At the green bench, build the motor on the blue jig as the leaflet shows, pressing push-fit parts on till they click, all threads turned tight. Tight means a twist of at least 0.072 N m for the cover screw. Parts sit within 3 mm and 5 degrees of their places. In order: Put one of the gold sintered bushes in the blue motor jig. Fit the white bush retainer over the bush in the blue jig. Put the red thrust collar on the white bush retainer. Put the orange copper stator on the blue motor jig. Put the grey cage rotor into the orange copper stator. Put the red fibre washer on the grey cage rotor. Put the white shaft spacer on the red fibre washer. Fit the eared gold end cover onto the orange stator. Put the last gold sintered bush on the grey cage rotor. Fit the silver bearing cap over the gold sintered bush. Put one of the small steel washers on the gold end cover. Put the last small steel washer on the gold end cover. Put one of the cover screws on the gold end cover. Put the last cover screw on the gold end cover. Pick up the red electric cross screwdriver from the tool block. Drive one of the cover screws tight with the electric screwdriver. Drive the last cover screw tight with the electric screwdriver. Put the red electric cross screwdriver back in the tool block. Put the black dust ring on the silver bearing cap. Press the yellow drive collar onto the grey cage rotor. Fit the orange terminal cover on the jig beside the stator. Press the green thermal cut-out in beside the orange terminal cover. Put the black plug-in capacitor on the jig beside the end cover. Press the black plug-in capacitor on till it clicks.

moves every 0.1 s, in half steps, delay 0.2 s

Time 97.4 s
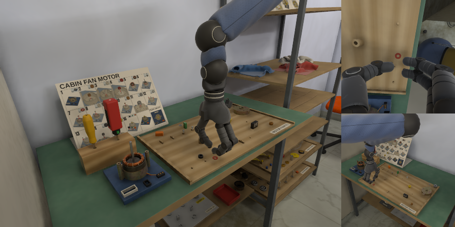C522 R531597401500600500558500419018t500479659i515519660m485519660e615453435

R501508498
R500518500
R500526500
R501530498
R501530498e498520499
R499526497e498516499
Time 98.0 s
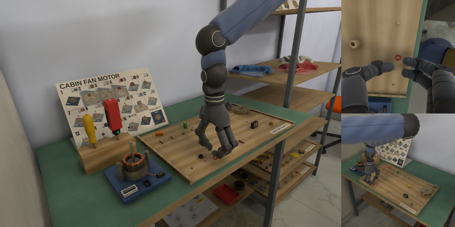C522 R531601401500600500558500419018t500479659i515519660m485519660e615457435

R499518496e496514499
R499512496
hold
Ri500501500
hold
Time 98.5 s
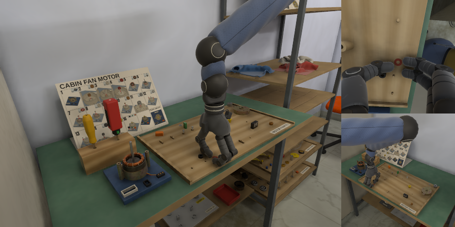C522 R531607401500600500558500419017t500479658i515519660m485519660e613460434

hold
Rt500499501
hold
R497498497t500504501i500496501m500496501
hold
Rt500504500i500495500m500495500
Rt500504500i500495500m500495500
Rt500499500i500499500m500495500
R499498496m500495500
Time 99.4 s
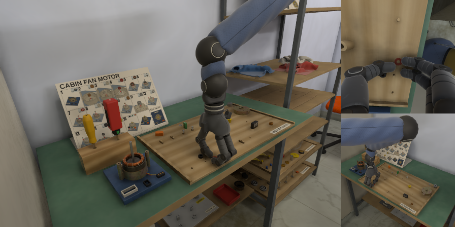C522 R531607401500600500558500419011t500483659i515516660m485515660e613459434

Rm500495500
R499498497t500501499i500499499m500500499
Rt500503499i500497499m500500499
Rm500500499
Rt500504499
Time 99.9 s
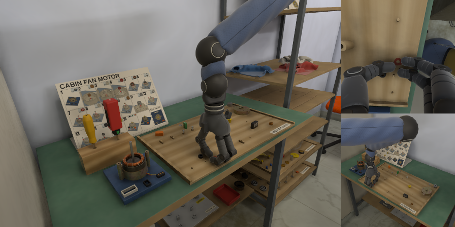C522 R531607401500600500558500419008t500482658i515516660m485510659e613459434

Ri500496498
Rm500499499
R499500497
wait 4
R499484497
R493468495
R478456490
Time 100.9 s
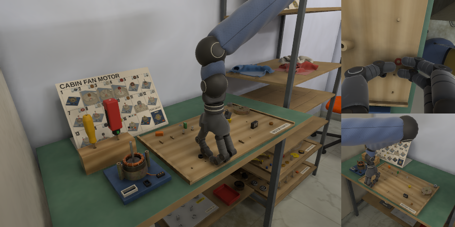C522 R531607401500600500558500419007t500483659i515516661m485509658e613459434

R461448486
R437444481
R417444476e428470493
R404446471e412472489
R396444470e410474484
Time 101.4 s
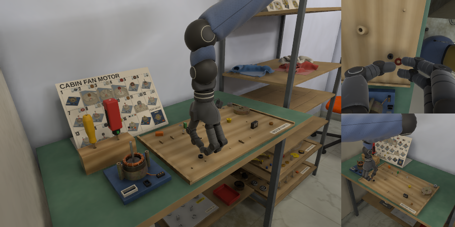C522 R518593397500600500558500419007t500483659i515516661m485509658e603452434

R396446470e409478480
R396444470e409478475
R396442470e415472475
R397444469
R400446470502500501500
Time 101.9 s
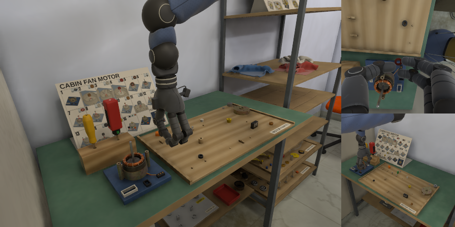C522 R490579390500600500558500419007t500483659i515516661m485509658e578444428

R404456471
R415468475
R429486478
R456508486
R481522493
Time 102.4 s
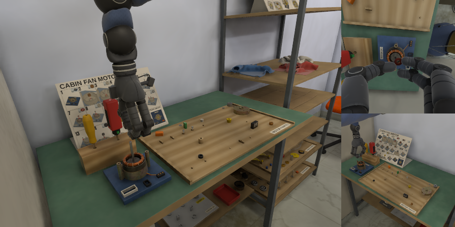C522 R466569384500600500558500419007t500483659i515516661m485509658e558441420

R497518497e494510498
hold
hold
hold
R497504497
